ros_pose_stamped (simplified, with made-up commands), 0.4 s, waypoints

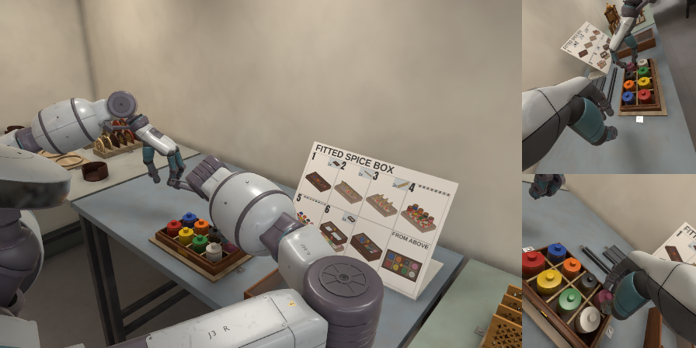R 658 256 876, 0 0 -100, 84 55 0, 25, tips 21 36 153, 34 81 154, 9 81 154. L 577 538 944, 0 0 -100, -74 67 0, 25, tips 21 -35 153, 30 -80 155, 6 -80 155. Base. Camera 238 -608 1511, 47 77 -43, 86 -51 1
right_pose: {position: {x: 0.6583, y: 0.2561, z: 0.8763}, orientation: {x: -0.476, y: -0.879, z: 0.002, w: 0.001}}
right_gripper: {position: 0.0248}
right_thumb: {thumb_x: 0.0213, thumb_y: 0.0357, thumb_z: 0.1529}
right_index: {index_x: 0.0338, index_y: 0.0810, index_z: 0.1541}
right_middle: {middle_x: 0.0086, middle_y: 0.0808, middle_z: 0.1541}
left_pose: {position: {x: 0.5771, y: 0.5378, z: 0.9440}, orientation: {x: -0.404, y: 0.915, z: 0.001, w: 0.002}}
left_gripper: {position: 0.0247}
left_thumb: {thumb_x: 0.0214, thumb_y: -0.0352, thumb_z: 0.1534}
left_index: {index_x: 0.0303, index_y: -0.0804, index_z: 0.1548}
left_middle: {middle_x: 0.0060, middle_y: -0.0802, middle_z: 0.1546}
base: {forward: 0.0000, left: 0.0000, turn_left: 0.000}

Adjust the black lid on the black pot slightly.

right_pose: {position: {x: 0.6529, y: 0.2777, z: 0.9140}, orientation: {x: -0.476, y: -0.879, z: 0.002, w: 0.001}}
right_gripper: {position: 0.0242}
right_thumb: {thumb_x: 0.0213, thumb_y: 0.0359, thumb_z: 0.1530}
right_index: {index_x: 0.0338, index_y: 0.0807, index_z: 0.1541}
right_middle: {middle_x: 0.0086, middle_y: 0.0815, middle_z: 0.1541}
left_pose: {position: {x: 0.5772, y: 0.5375, z: 0.9438}, orientation: {x: -0.404, y: 0.915, z: 0.001, w: 0.001}}
left_gripper: {position: 0.0245}
left_thumb: {thumb_x: 0.0215, thumb_y: -0.0348, thumb_z: 0.1534}
left_index: {index_x: 0.0303, index_y: -0.0809, index_z: 0.1549}
left_middle: {middle_x: 0.0060, middle_y: -0.0801, middle_z: 0.1546}
base: {forward: -0.0002, left: 0.0000, turn_left: 0.000}
